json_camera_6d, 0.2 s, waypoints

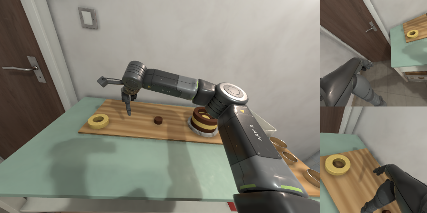R -164 -2 544, -14 81 57, -40 -57 72, 96, tips 15 -11 123, 24 105 125, 7 105 125, -9 40 66, -22 39 60. L -445 39 -34, -12 85 52, 52 50 -69, 96, tips 15 12 123, 21 -106 124, 4 -106 125, -13 -107 122, -28 -104 102. Base. Head -32 21. Camera 444, 12 -85 -52
{"right": {"position": [-0.164, -0.002, 0.544], "rotation": [-0.906, 0.130, -0.404, -0.402, -0.568, 0.719], "gripper": 0.096, "thumb": [0.015, -0.011, 0.123], "index": [0.024, 0.105, 0.125], "middle": [0.007, 0.105, 0.125], "ring": [-0.009, 0.040, 0.066], "little": [-0.022, 0.039, 0.060]}, "left": {"position": [-0.445, 0.039, -0.034], "rotation": [0.848, -0.190, 0.495, 0.517, 0.499, -0.695], "gripper": 0.096, "thumb": [0.015, 0.012, 0.123], "index": [0.021, -0.106, 0.124], "middle": [0.004, -0.106, 0.125], "ring": [-0.013, -0.107, 0.122], "little": [-0.028, -0.104, 0.102]}, "base": [0.000, 0.000, 0.000], "head": [-0.559, 0.362]}

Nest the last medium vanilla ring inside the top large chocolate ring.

{"right": {"position": [-0.219, 0.000, 0.547], "rotation": [-0.900, 0.135, -0.415, -0.414, -0.568, 0.712], "gripper": 0.096, "thumb": [0.015, -0.011, 0.124], "index": [0.024, 0.105, 0.125], "middle": [0.006, 0.105, 0.126], "ring": [-0.009, 0.040, 0.066], "little": [-0.021, 0.039, 0.060]}, "left": {"position": [-0.445, 0.039, -0.034], "rotation": [0.847, -0.190, 0.497, 0.519, 0.500, -0.693], "gripper": 0.096, "thumb": [0.015, 0.012, 0.123], "index": [0.021, -0.106, 0.124], "middle": [0.004, -0.106, 0.125], "ring": [-0.013, -0.107, 0.122], "little": [-0.028, -0.104, 0.102]}, "base": [0.000, 0.000, 0.001], "head": [-0.556, 0.361]}
